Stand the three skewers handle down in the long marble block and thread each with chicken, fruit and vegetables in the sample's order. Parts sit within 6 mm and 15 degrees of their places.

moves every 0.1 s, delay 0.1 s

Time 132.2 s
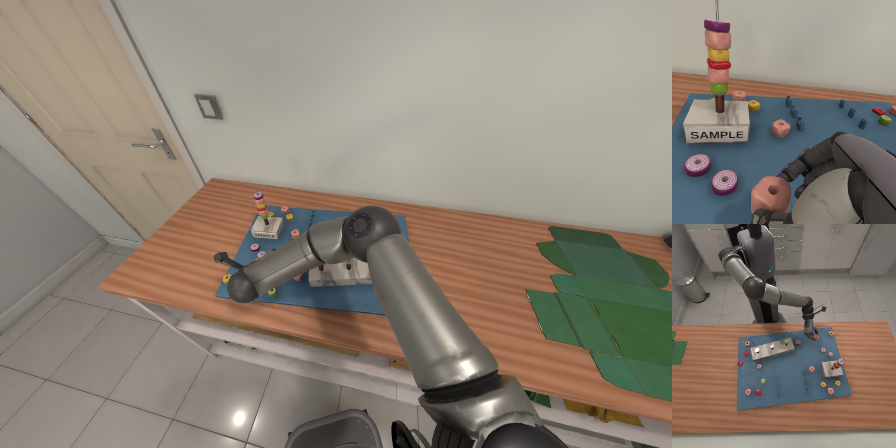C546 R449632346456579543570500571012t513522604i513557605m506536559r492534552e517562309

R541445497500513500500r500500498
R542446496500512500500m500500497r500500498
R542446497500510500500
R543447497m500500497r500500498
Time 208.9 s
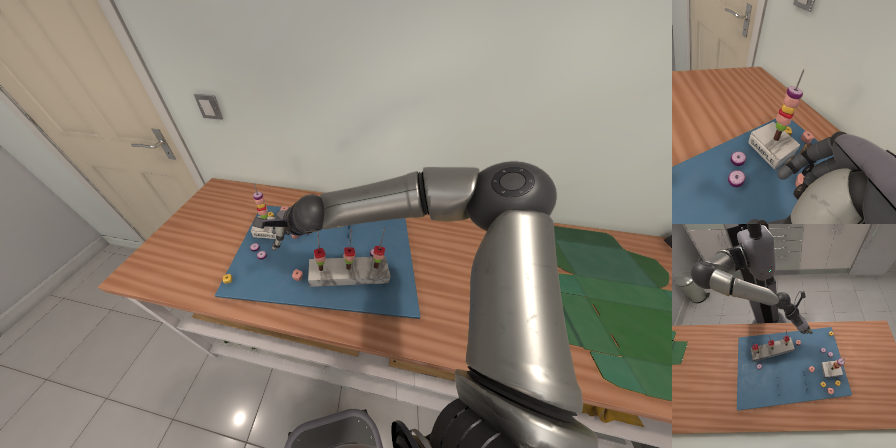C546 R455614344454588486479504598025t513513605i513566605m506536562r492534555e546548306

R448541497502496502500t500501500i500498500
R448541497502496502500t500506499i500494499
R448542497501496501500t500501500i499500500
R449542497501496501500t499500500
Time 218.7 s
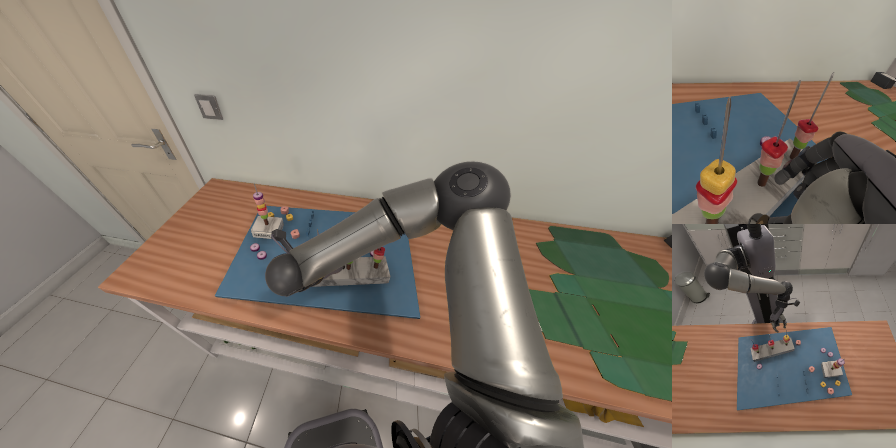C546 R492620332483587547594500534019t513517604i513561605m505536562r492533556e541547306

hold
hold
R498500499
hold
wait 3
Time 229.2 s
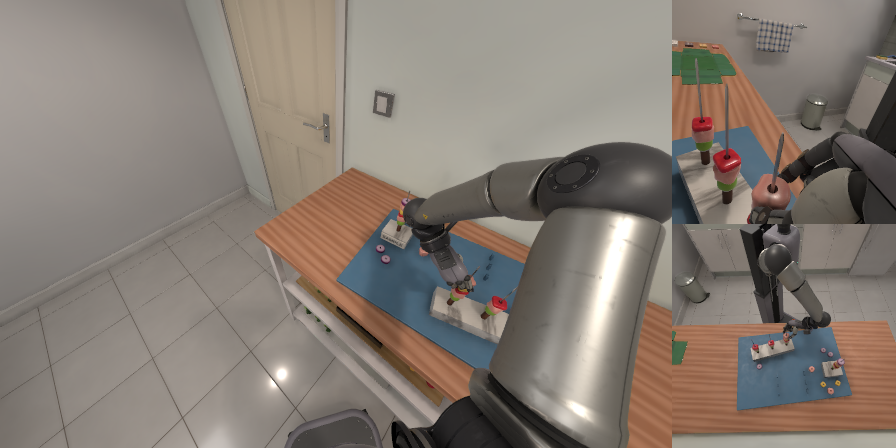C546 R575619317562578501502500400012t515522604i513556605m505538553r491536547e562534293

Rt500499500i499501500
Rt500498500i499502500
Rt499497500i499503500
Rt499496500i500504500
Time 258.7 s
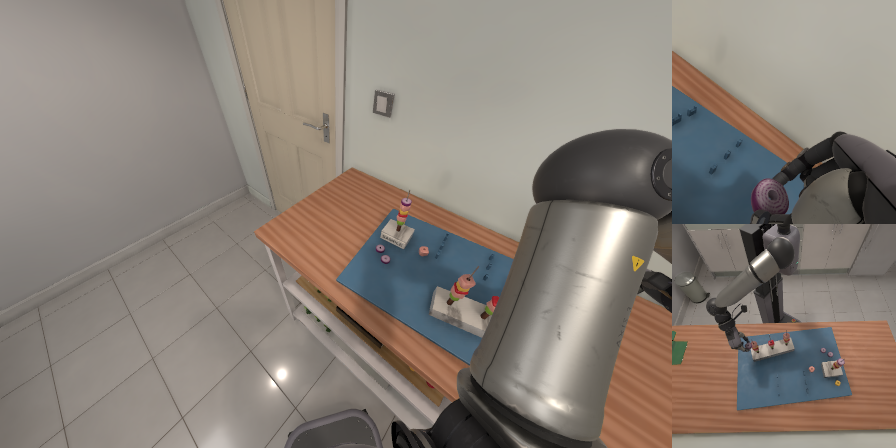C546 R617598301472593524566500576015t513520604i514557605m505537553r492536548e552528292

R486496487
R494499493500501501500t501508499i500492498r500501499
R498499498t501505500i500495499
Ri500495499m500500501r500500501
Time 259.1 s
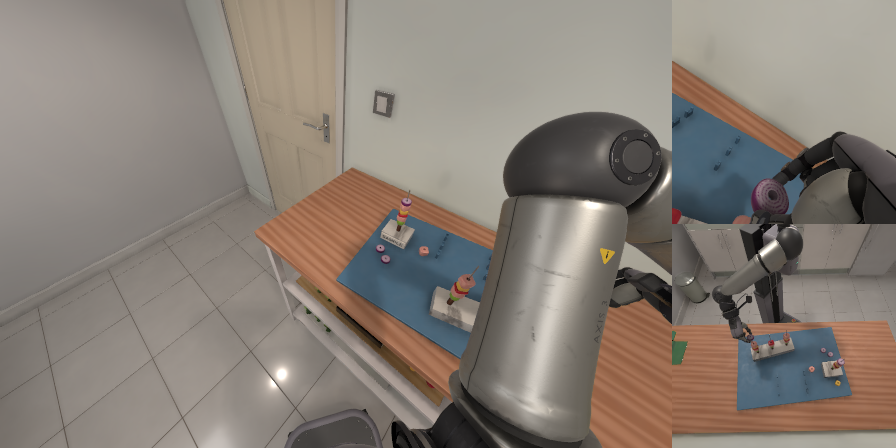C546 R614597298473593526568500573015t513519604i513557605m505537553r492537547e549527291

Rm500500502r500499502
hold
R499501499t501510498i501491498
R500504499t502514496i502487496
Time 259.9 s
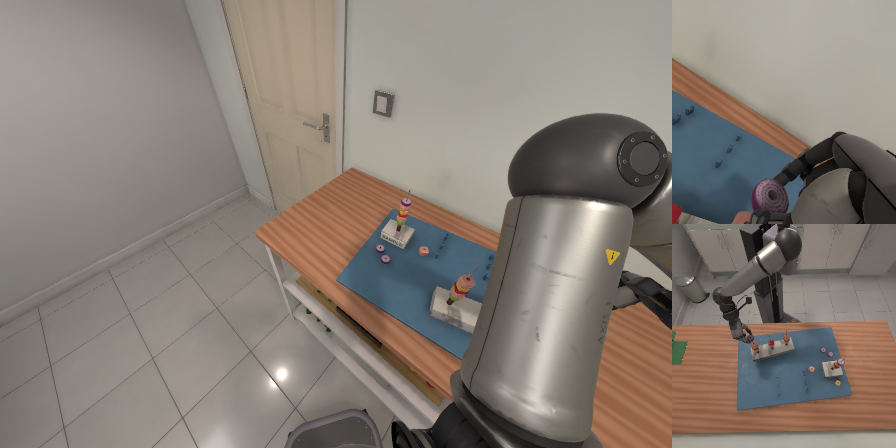C546 R614600298473593526568500573014t513520604i512557605m505537554r492536548e550527291

R499506500
R499506500
R499507499t501515496i502485496
R499508500t501519495i503482495
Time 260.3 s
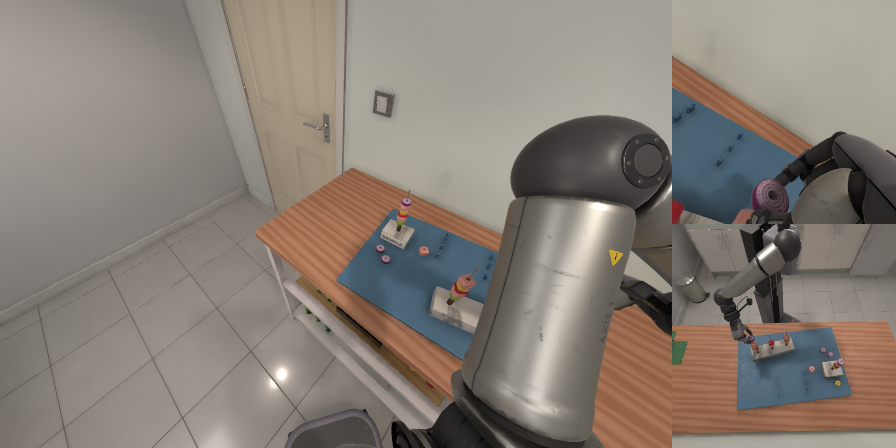C546 R614602298472593526568500573014t513521604i512557605m505537553r492537547e551528292

R499511500t502522493i504479493
R499515500t502524492i504476491
R499521500t502527490i504473489
R499525500t503529488i505471487e512510504
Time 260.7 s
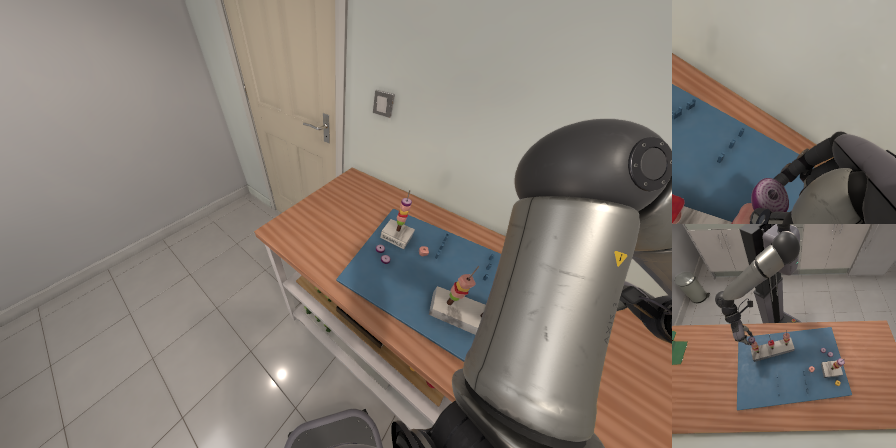C546 R614606298472593526568500573013t513521604i512556605m505537553r492537547e554529292

R499525500e512511505
R499522500t502529488
R499516500
R499510499
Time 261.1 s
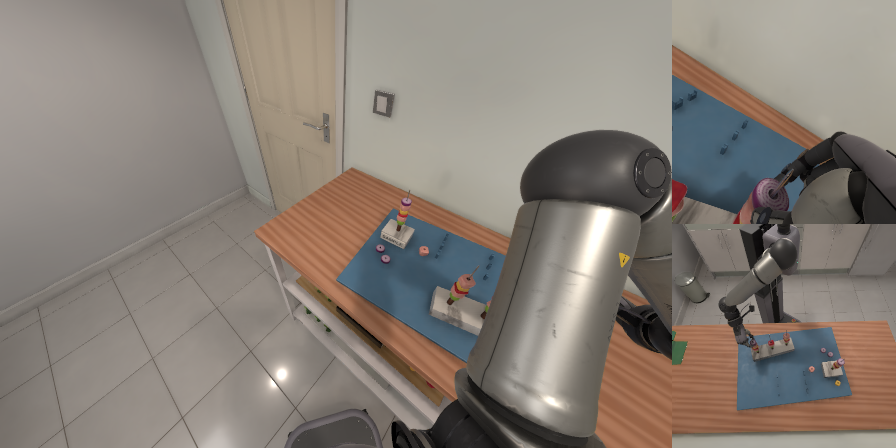C546 R614614298472593526568500573012t513522604i513556605m505537553r492537547e557532293

Rt501515496i503485496
Rt501500500i500499500
R499502501t500498500i500501500
Rt499498500i499502500
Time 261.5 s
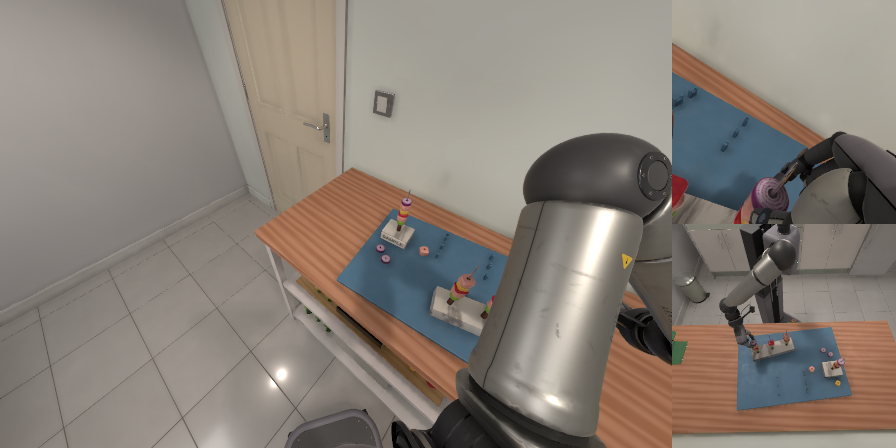C546 R614614298473593526568500573015t514520604i513558605m505537553r492537547e558532293

Rt499497500i499503500
Rt499494500i500506500m500499502r500499502
Rt499494500i500507500m500500505r500499504
Rt499496500i500504500m500499506r500499504
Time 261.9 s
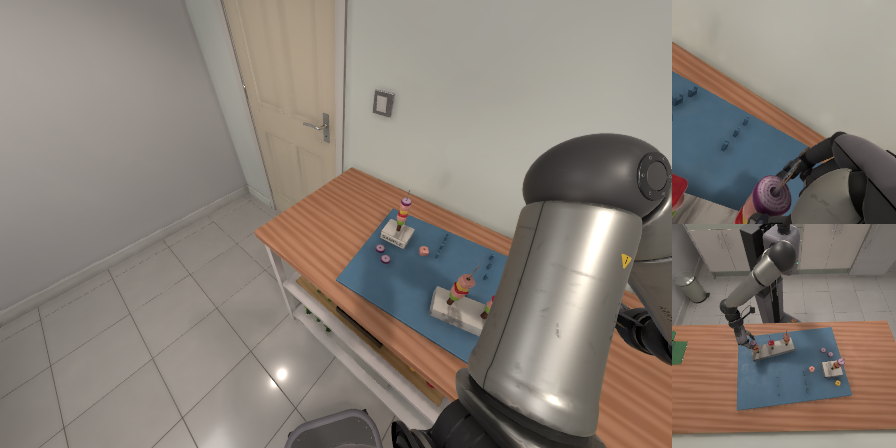C546 R614614298472593525568500573023t513515604i512564605m505537555r492536549e557532293

R500498499t499499500i500501500m500500505r500499505
R505495495m500500505r500499504
R511490492r500499504
R517482493
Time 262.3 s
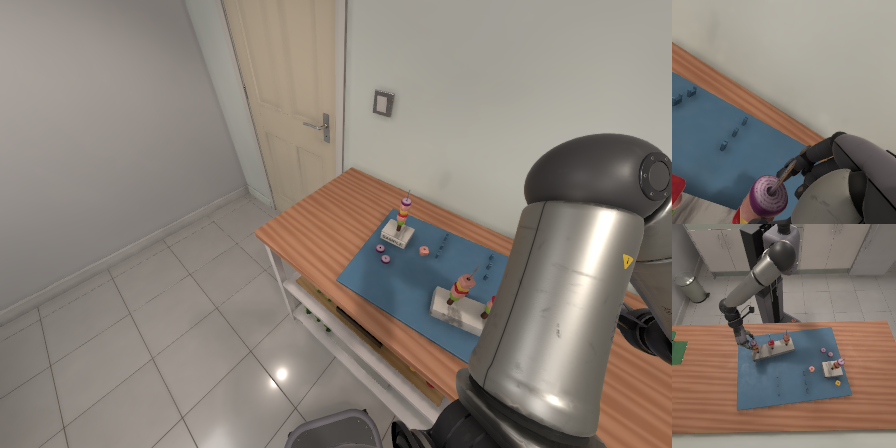C546 R616613297473593525568500573025t512513604i512565605m505537562r492534554e558532292

R521474498
R521466510
R520462522
R517462528e492499503
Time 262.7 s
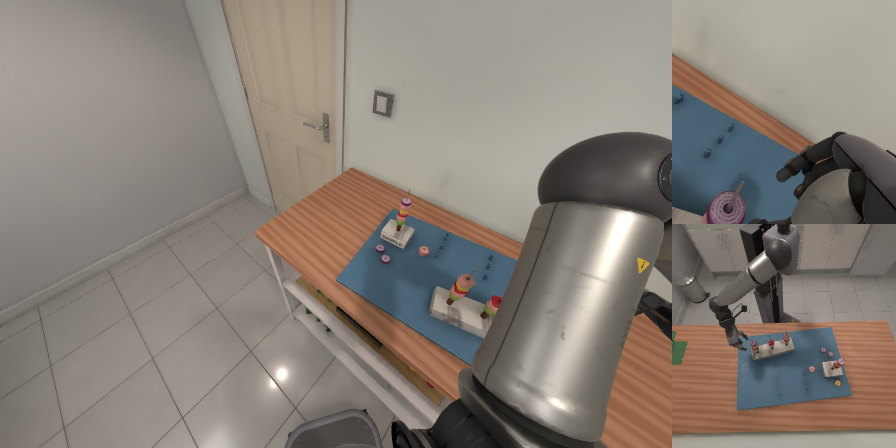C546 R624602301472593525568500573025t512514604i512565605m505537562r492534556e559530291

R515466527
R511472522
R508479516
R504487509
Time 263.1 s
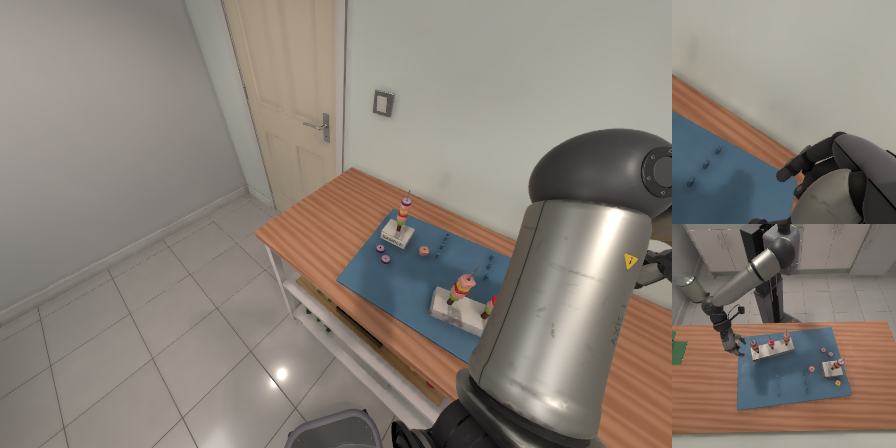C546 R628593308472593525568500573025t512514604i512565605m505537562r492534556e557530292

hold
hold
hold
hold
B499499505
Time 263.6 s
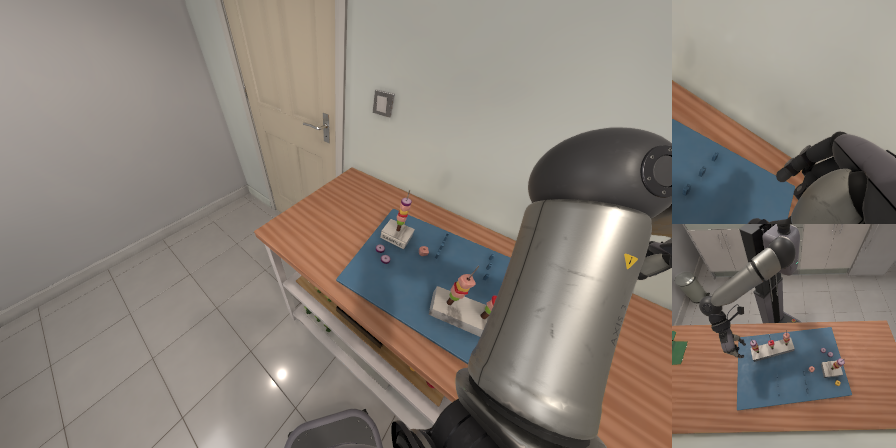C546 R628592308472593525568500573025t512514604i512565605m505537562r492534556e557530292

B496496518
B492493535
B488490551
B487488560
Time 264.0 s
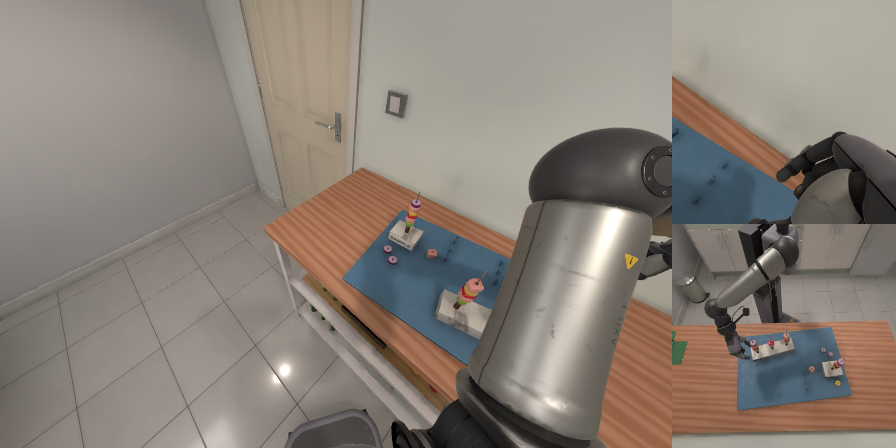C546 R628592308472593525568500573025t512514604i512565605m505537562r492534556e557530291

B487487562
B488488555
B490491543
B495495525
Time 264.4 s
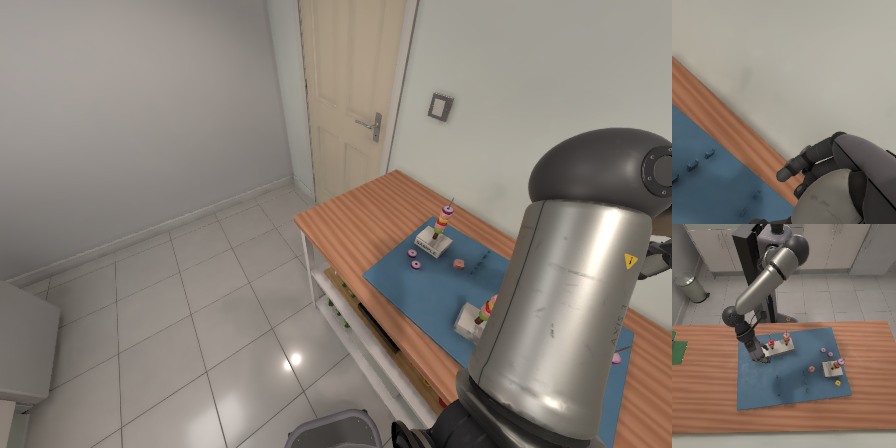C546 R628592308472593525568500573025t512514604i512565605m505537562r492534556e557530291

B498497512
B497495516
B493489533
B489483550
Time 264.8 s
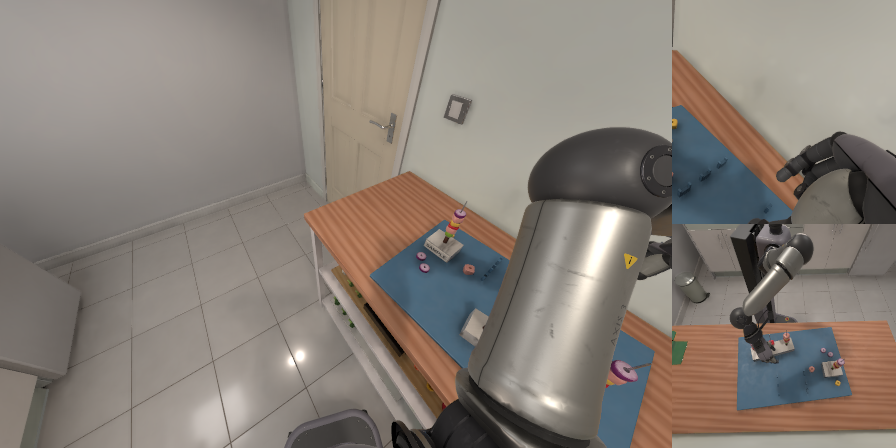C546 R629592308473593525568500573025t512514604i512565605m505537562r492534556e558530291

B487479559
B486479561
B488481556
B491485545
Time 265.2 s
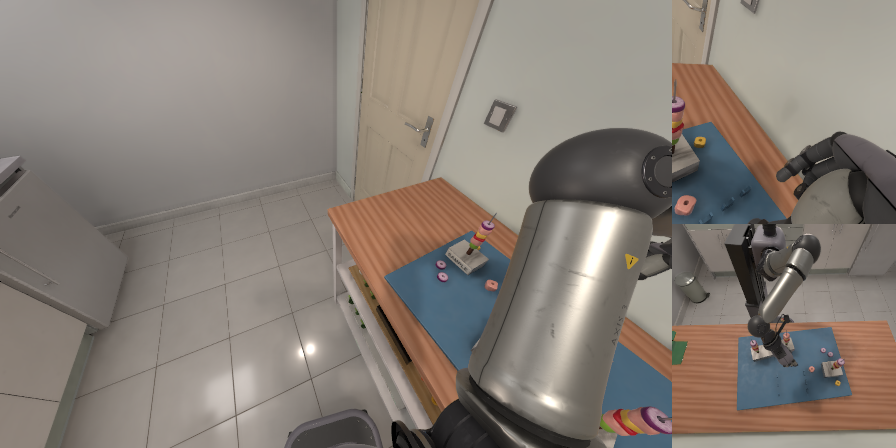C546 R628592308472593525568500573025t512514604i512565605m505537562r492534556e556530292

B494491528
hold
hold
hold
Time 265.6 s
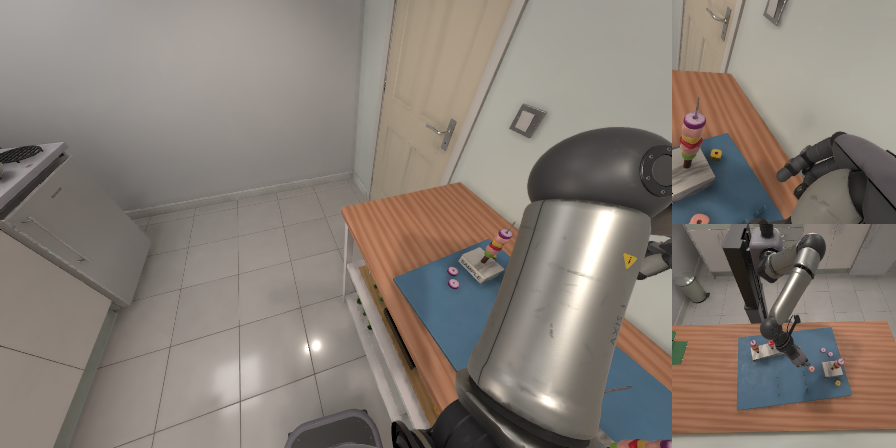C546 R628592308472593525568500573025t512514604i512565605m505537562r492534556e556530292

hold
hold
hold
hold
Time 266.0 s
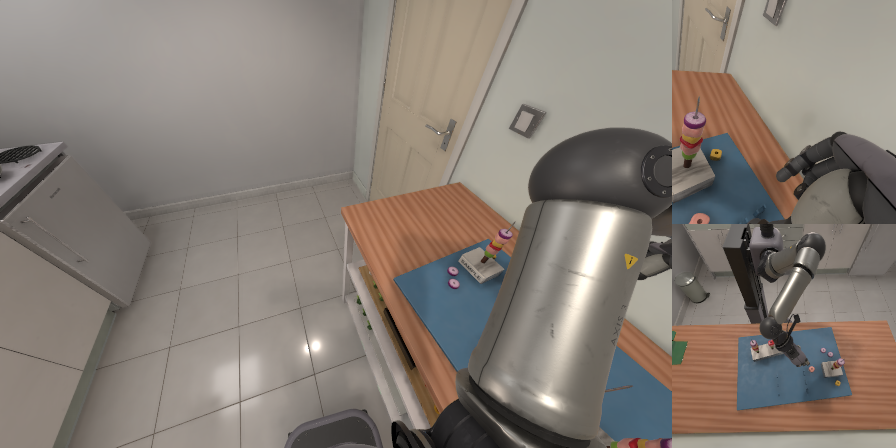C546 R628592308472593525568500573025t512514604i512565605m505537562r492534556e557530291

hold
R499500500
R499506500e501507500
R499514500e501515500
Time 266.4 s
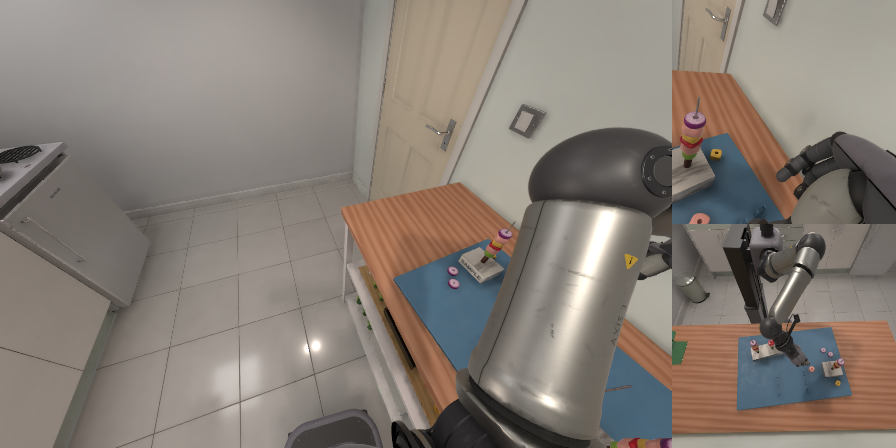C546 R628592308472593525568500573025t512514604i512565605m505537562r492534556e557530292

R499523499e501523500
R499530500e502527500
R499531500e502528500
R499529500e502528500
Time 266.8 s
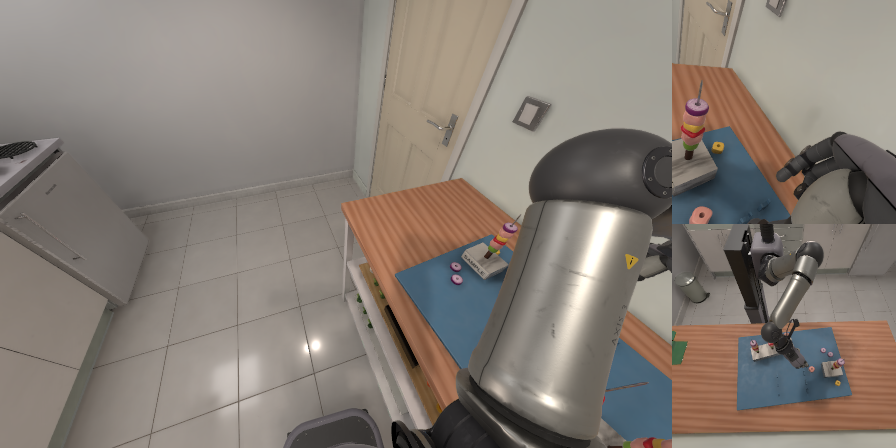C546 R628594308472593526568500573025t512514604i512565605m505537562r492534556e557530292

R499526499e501527500
R499525499e501527500
R499524499e500527500
R499521500e499526500
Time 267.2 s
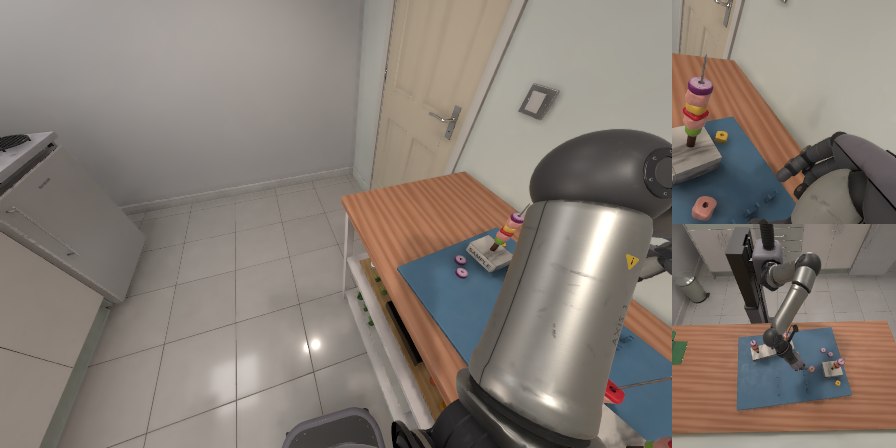C546 R628594308472593526568500573025t512514604i512565605m505537562r492534556e558530292

R499514500e499520500
hold
hold
hold
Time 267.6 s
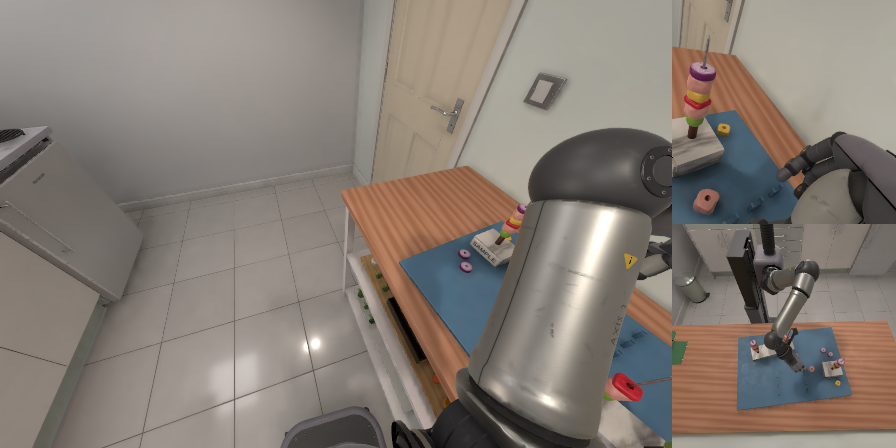C546 R628592308473593525568500573025t512514604i512565605m505537562r492534556e557530292

R499500501
R500503509
R501507520500498501500
R503514535502494502500
R504520547503489504500e521518505
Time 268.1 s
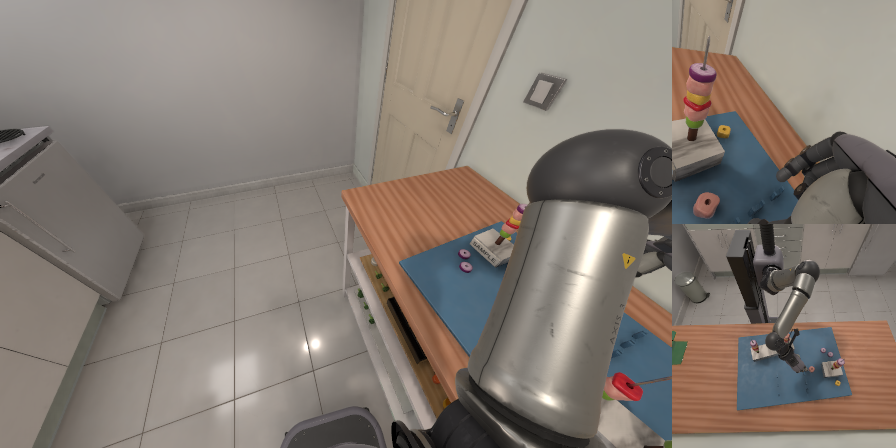C546 R629594312472593525567500574025t512514604i512565605m505537562r492534556e558532293

R506526554504486505500e529525505
R508529557504484506500e535532504
R508531557505484506500e539538502
R508532557505485506500
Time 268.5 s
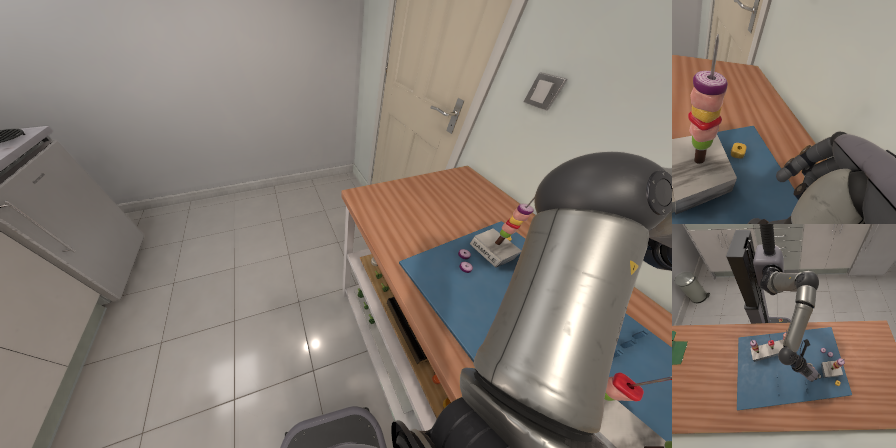C546 R631604333460589523552501585025t512514604i512565605m505537562r492534556e569541294

R507533556504489504500
R507533555
R504533550
R500533544
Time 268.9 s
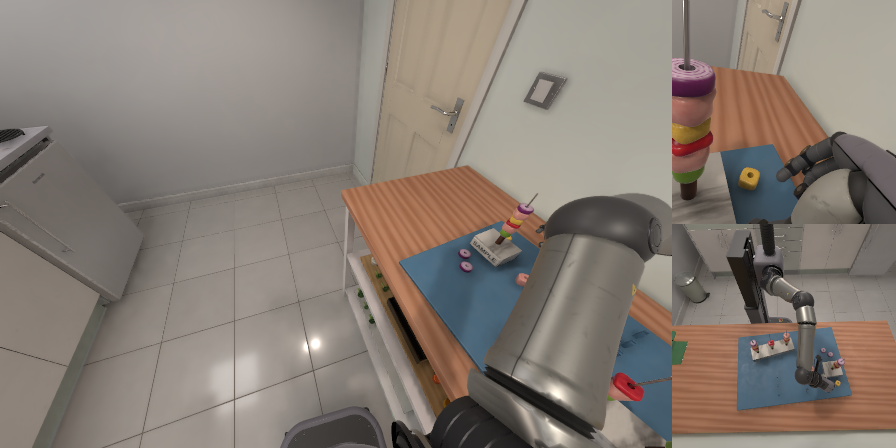C546 R633615351455587521543501590025t512514604i512565605m505537562r492534556e579557294

R496530531
R494525520
R495515509
hold
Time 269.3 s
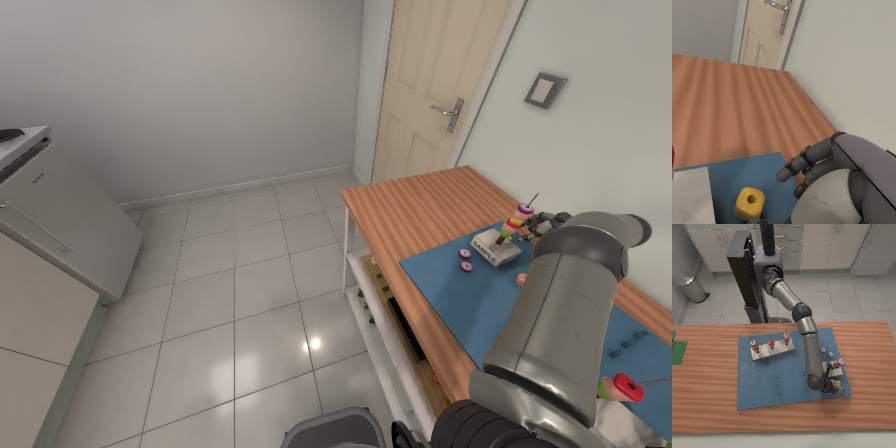C546 R633624360455587521543500590025t512514604i512565605m505537562r492534556e581566295

hold
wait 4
R498499499
hold
hold
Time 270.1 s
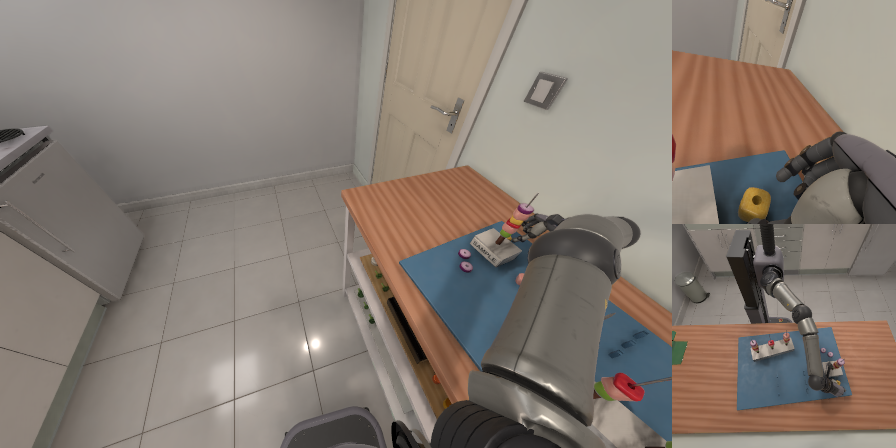C546 R632625360455587522544500590025t512514604i512565605m505537562r492534556e581566295

hold
R497503501
R496507502
R494511503
R494512502t500504500i500495500
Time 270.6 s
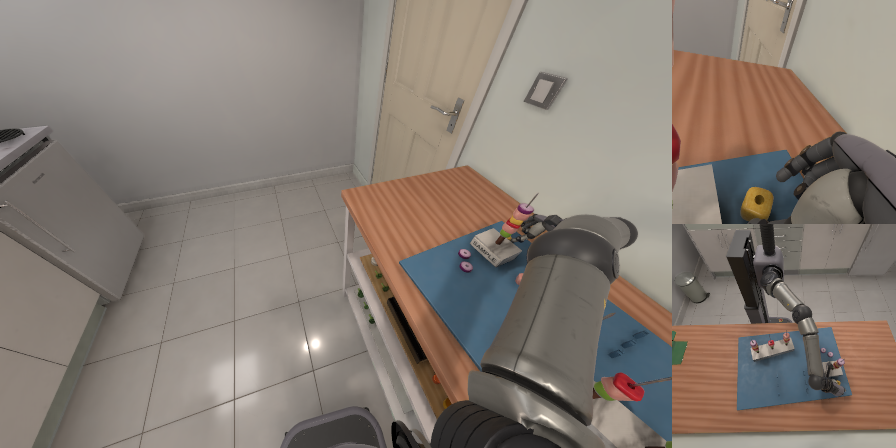C546 R631627361455587522543500590025t512514604i512565605m505537562r492534556e581567296

R494511501t500505500
R496508500i500494500e498509504
R497504500t500504500i500494500e500507503
Rt500504500i500494500
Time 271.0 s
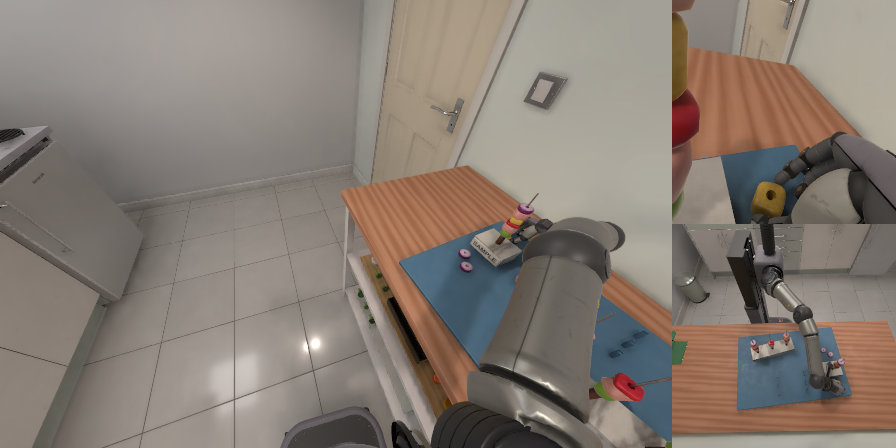C546 R630630362455587522543500590018t512518604i513560606m505537562r492534556e580569297

Rt500504500i500494500
R499497499t500504500i500494500
R499488499t500502500i500496499
R498477499t501508498i502491497m500500499r500500498
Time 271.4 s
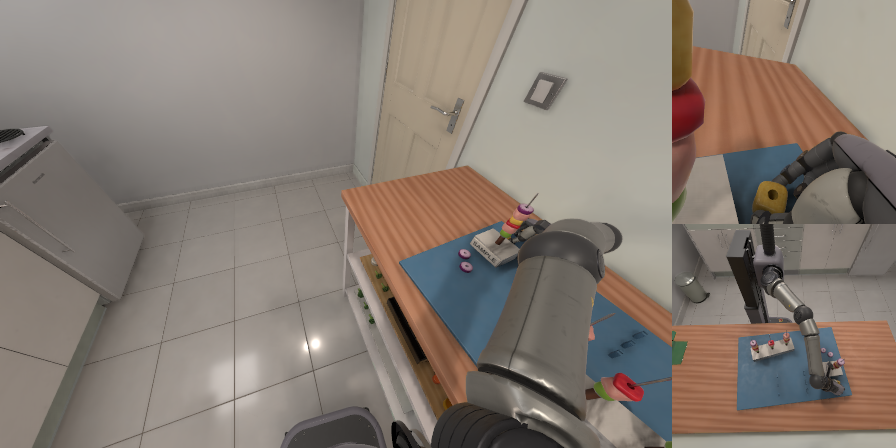C546 R630630362455587522543500590013t512520605i512555606m505537562r492534556e580568297

R496461500500501501500t501514496i502486495m500500497
R494448502t501516495i502486495r500500497
R492438503500502500500t501517495i502485495m500500497e486467502
R490434504m500500497r500500498e484467501
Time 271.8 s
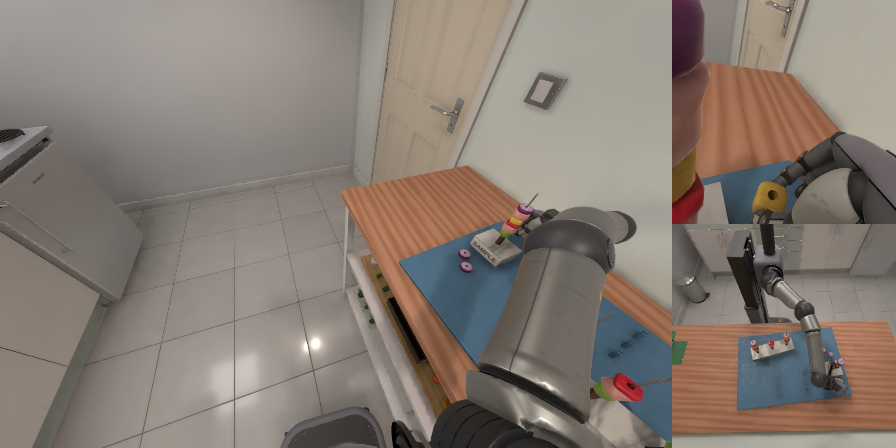C546 R629617362455586522544500590010t513522604i513553605m505537560r492534553e577559297

R488433505500502500500r500500498e483469500
R486434507t502515496m500500497r500500498
R482436509
R479438511m500500498r500500498
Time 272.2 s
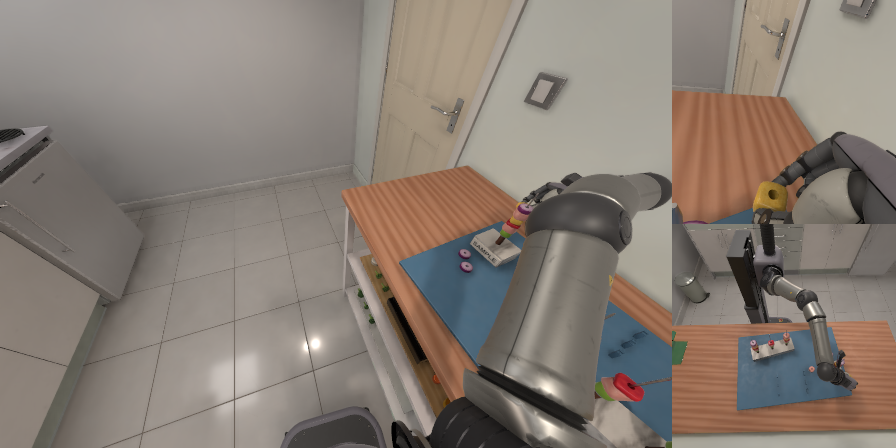C546 R625595365455586523546500589010t512522604i513553605m505537556r492534551e571548297

R477442512m500500498r500500498
R477447511
R482456509t501515496m500501498r500501498
R487467506
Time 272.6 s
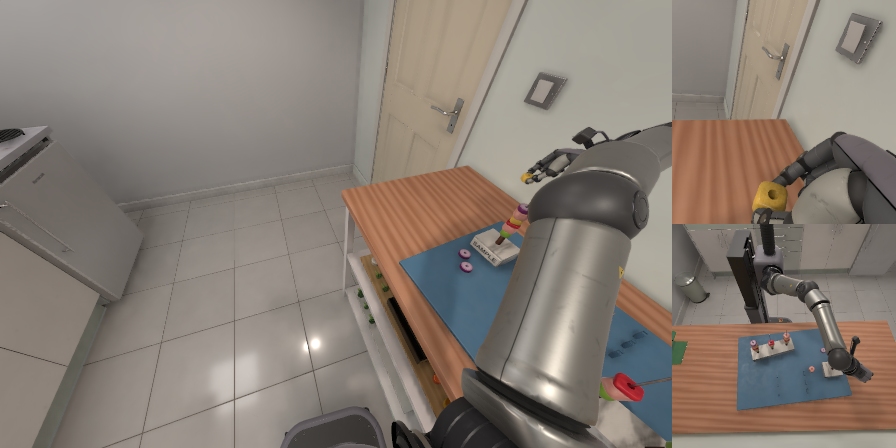C546 R618576369455586523546500589010t513522604i513553605m505537554r492534549e567542296

R493480502
Re498501502
Rr499501499
R499499500
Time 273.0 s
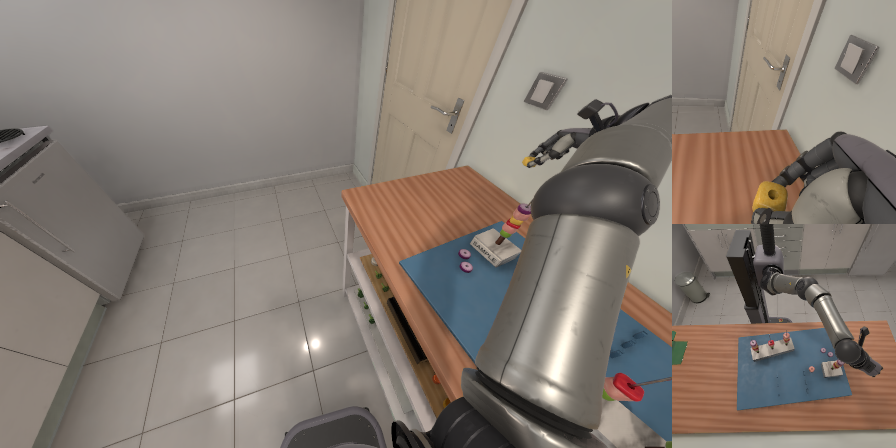C546 R616569370455586523546500589011t513522604i513553605m505538553r492535547e566541296

hold
hold
hold
hold
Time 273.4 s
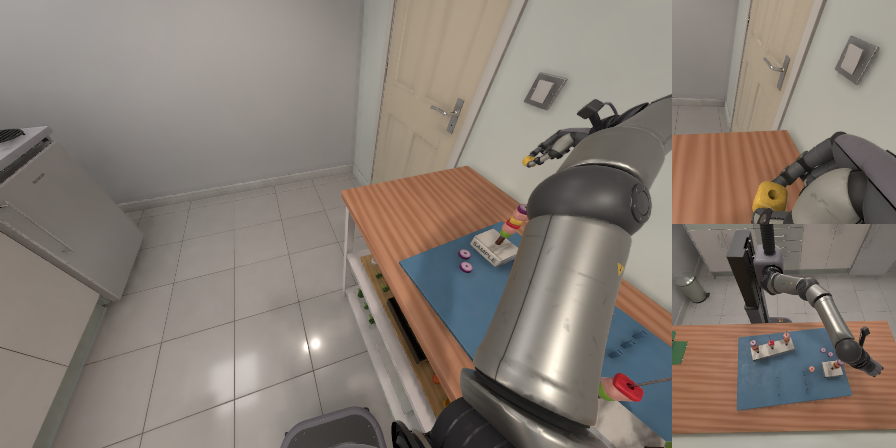C546 R616570370455586523546500589011t513522604i513553605m505538553r491536546e566542296

hold
B501502496
B504506490
B507511482
B509515475
B512518468
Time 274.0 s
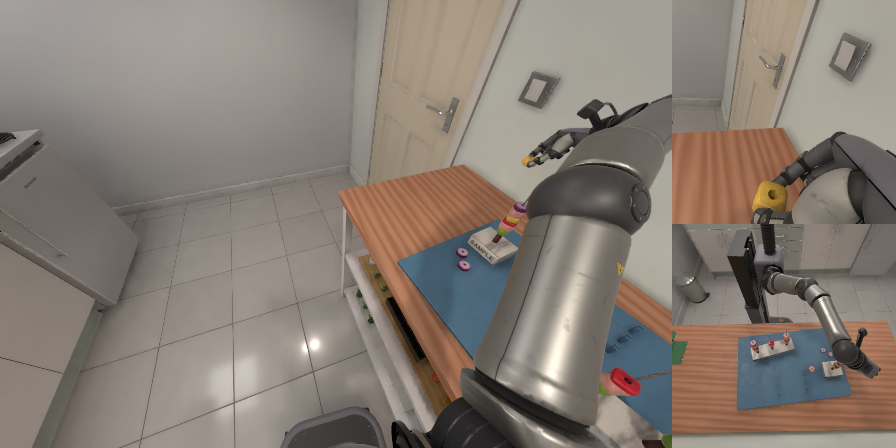C546 R616570370455586523546500589011t513522604i513553605m505538553r491536546e565542295

B515522461
B517526454
B519529448
B522532442
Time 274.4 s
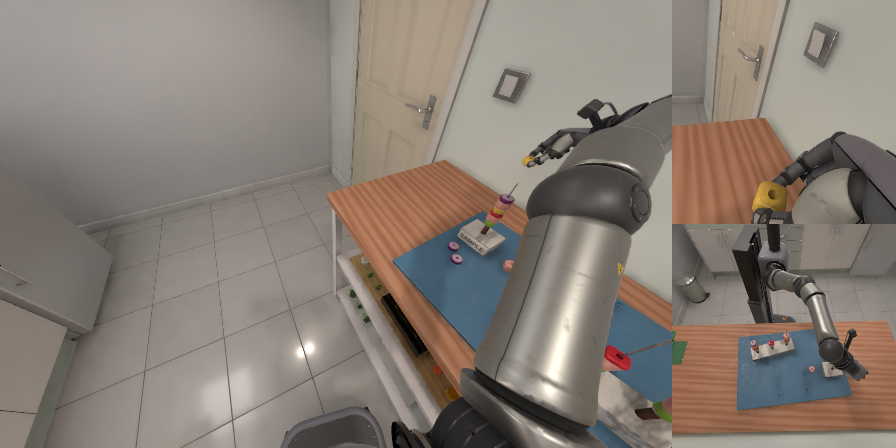C546 R616570370455586523546500589011t513522604i513553605m505538553r491536546e566542295

B524535437
B526538432
B528540428
B530542424
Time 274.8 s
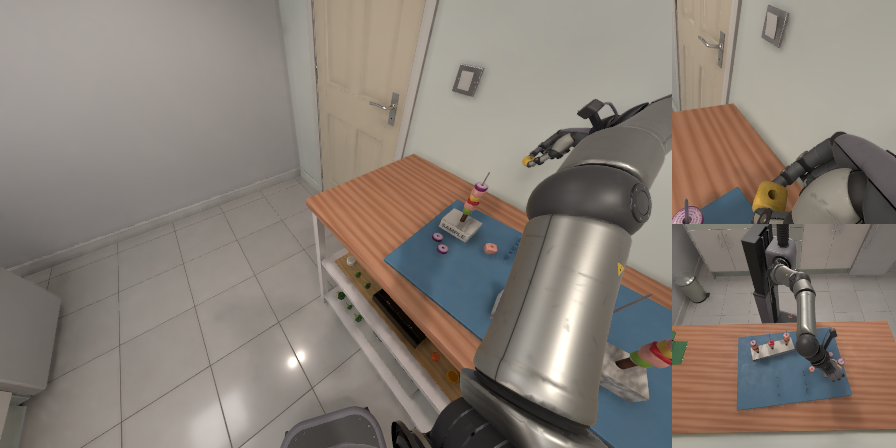C546 R616569370455586523546500589011t513522604i513553605m505538553r491536546e566542296

B531543421
B532544418
B533545417
B533546415
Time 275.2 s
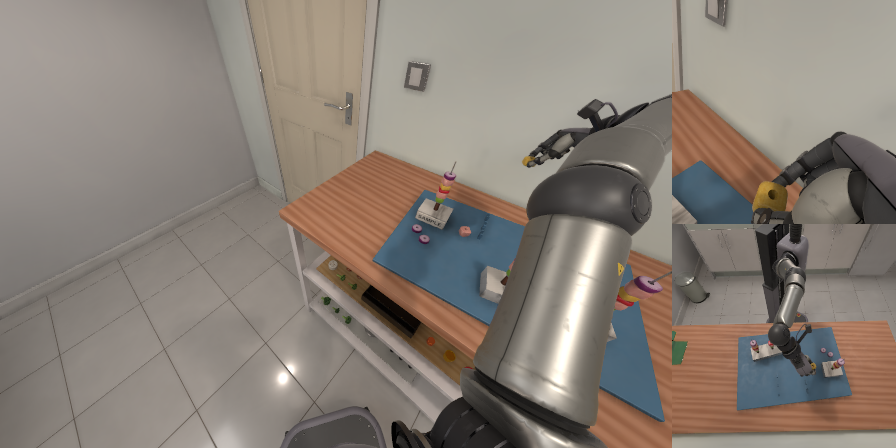C546 R616570370455586523546500589011t513522604i513553605m505538553r491536546e566542296

B533547415
B534547415
B534546416
B533545417
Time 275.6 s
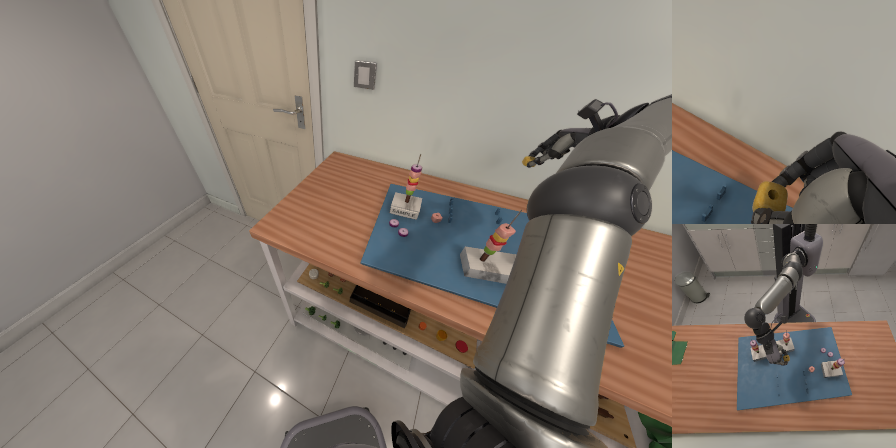C546 R616569370455586523546500589011t513522604i513553605m505538553r491536546e566542295

B531544419
B530543422
B529541425
B527539429
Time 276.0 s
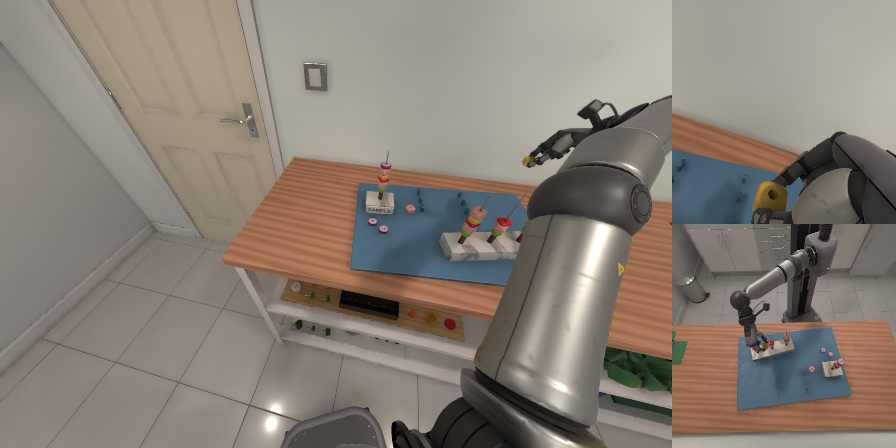C546 R616569370455586523546500589011t513522604i513553605m505538553r491536546e567542296

B525536434
B523534439
B521531445
B519528450
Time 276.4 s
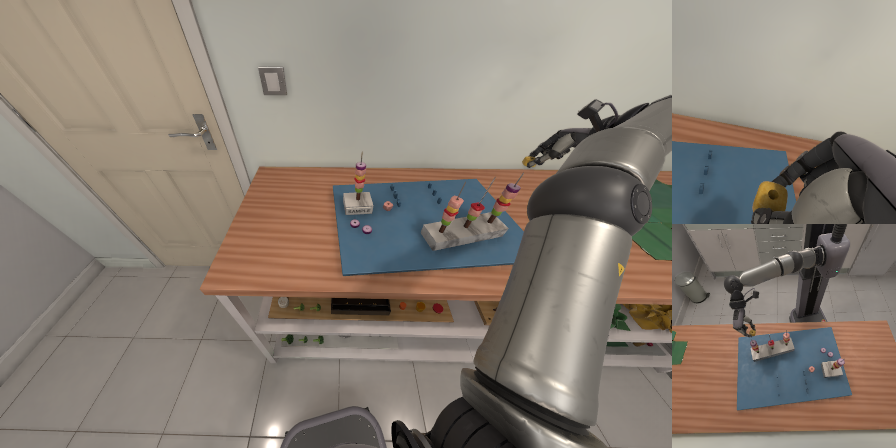C546 R616570370455586523546500589011t513522604i513553605m505538553r491536546e567542296

B517524457
B514521463
B510517470
B508513477
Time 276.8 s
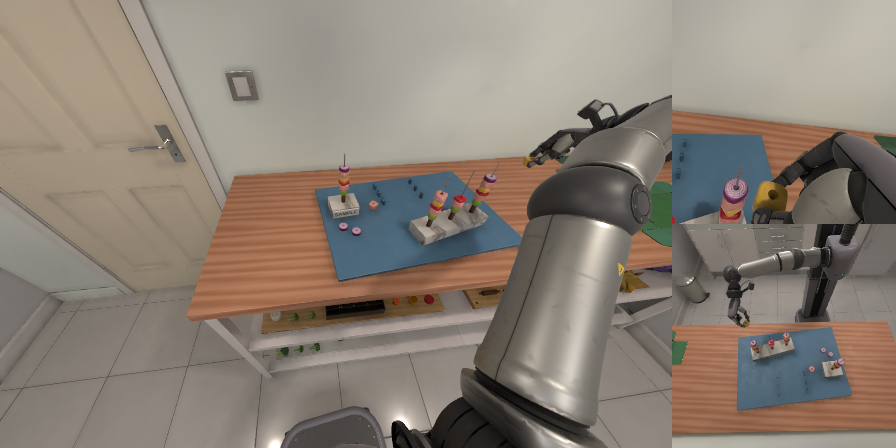C546 R616570370455586523546500589011t513522604i513553605m505538553r491536546e567542295

B505508485
B503504493
hold
hold
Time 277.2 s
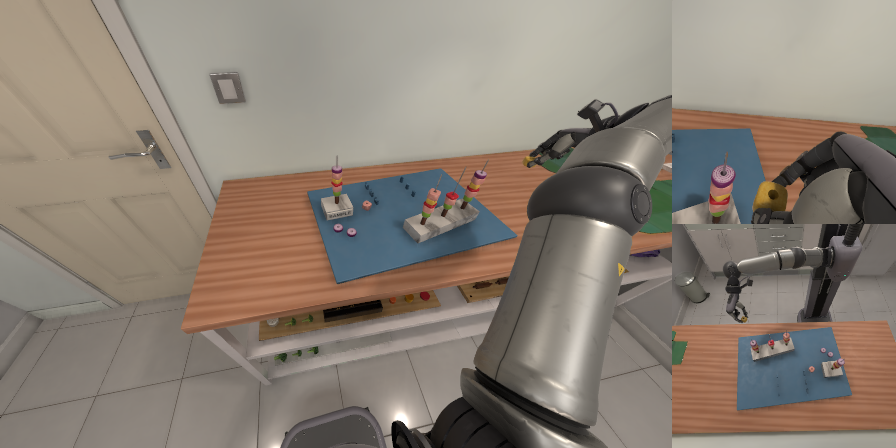C546 R616570370455586523546500589011t513522604i513553605m505538553r491536546e567542296

hold
R497498499
R487499502500502500500
R475500506500506500500
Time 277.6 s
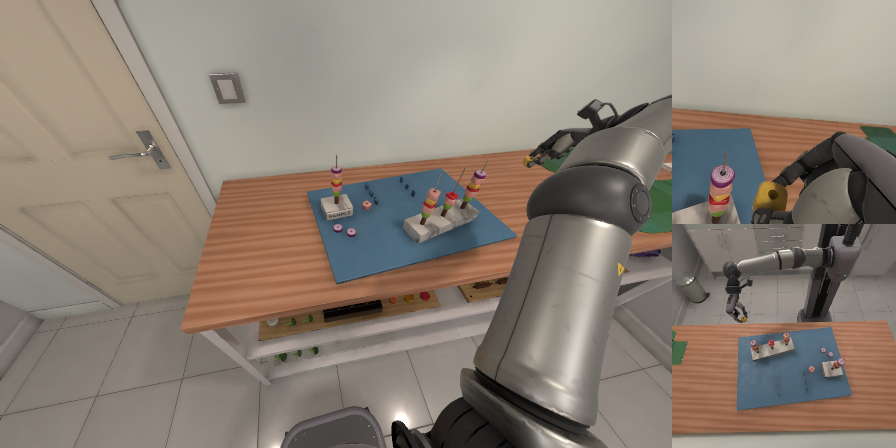C546 R615570370455586523547500589011t513522604i513553605m505538553r491536546e565541296

R458504511500512500500
R445507514500518499500e425485513
R438510515500521499500e418493512
R439511515500521499500
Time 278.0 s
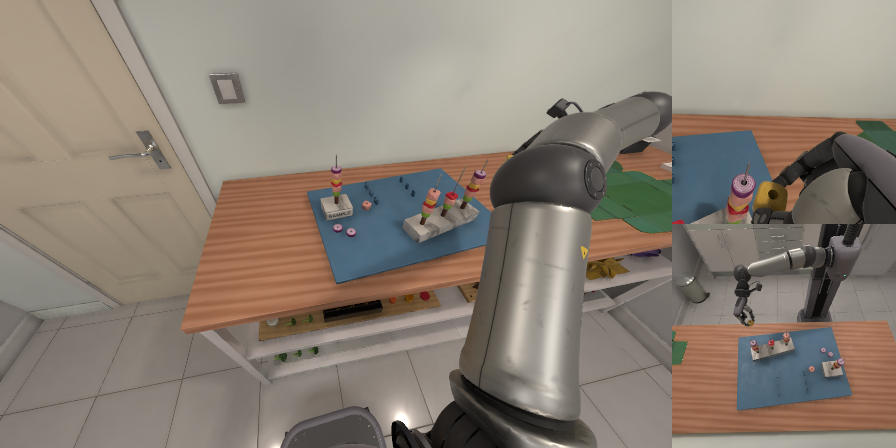C546 R600572375460586531561500579011t513522604i513553605m505538553r491536546e543536300

R450509512500517500500
R463506509500512500500
R479502505
hold
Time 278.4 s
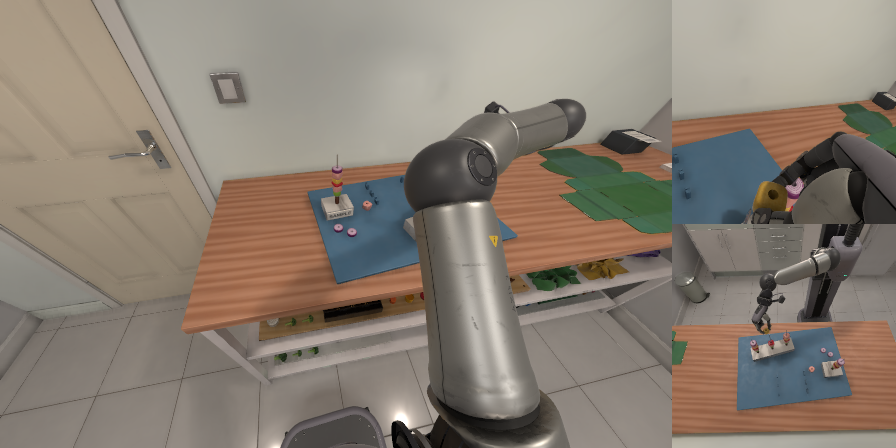C546 R587574379466586537573500568011t513522604i513553605m505538553r491536546e526537300

R497499499
hold
hold
hold
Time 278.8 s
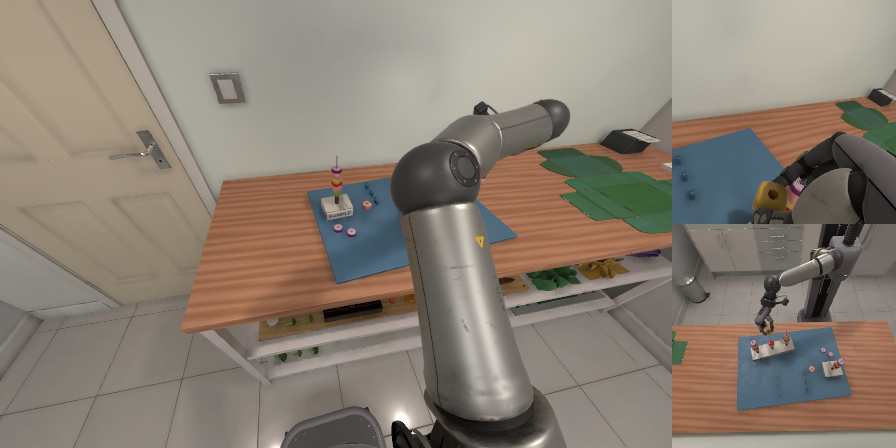C546 R585574379466586537574500568011t513522604i513553605m505538553r491536546e525537300

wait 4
R501501499t502523492i504478491r500500501
R502504500t503529488i506472487
R501508500t503529488i506472486
R500510499499500500500t503530488i505471486
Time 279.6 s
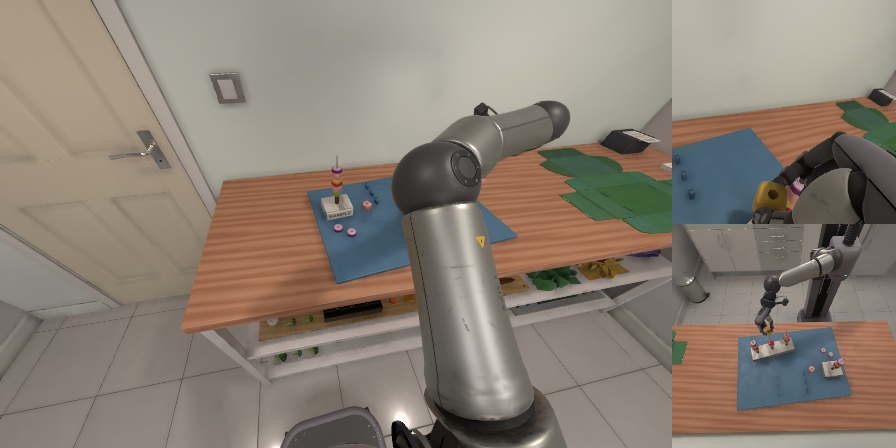C546 R586576380466586537574500568009t512523604i513552605m505538553r491536547e526538301

R499514499
R499519499e498508505
R499529499e497511506
R500540499e497515508
